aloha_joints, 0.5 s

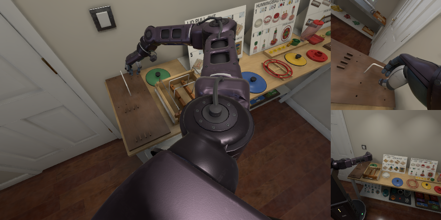R joints 76 76 -94 79 127 -44 -57, 494 -386 148, 5 7 -100, 76 65 8, 15, tips 13 26 104, 18 53 106, 4 53 105, -11 54 102, -23 55 92. Torso joints 775. Base. Head -56 59. Camera 88 -60 620, 29 -42 -86, -83 -56 0
[1.322, 1.319, -1.635, 1.377, 2.211, -0.763, -1.002, 0.18, 0.013, 0.026, 0.104, 0.018, 0.053, 0.106, 0.004, 0.053, 0.105, -0.011, 0.054, 0.102, -0.023, 0.055, 0.092, 0.775, 0.000, 0.000, 0.000, -0.977, 1.031]

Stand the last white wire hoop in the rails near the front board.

[1.297, 0.956, -1.526, 0.848, 2.316, -1.109, -1.415, 0.18, 0.013, 0.026, 0.104, 0.018, 0.053, 0.105, 0.004, 0.052, 0.105, -0.011, 0.054, 0.102, -0.023, 0.055, 0.092, 0.775, 0.000, 0.000, 0.000, -0.977, 1.030]
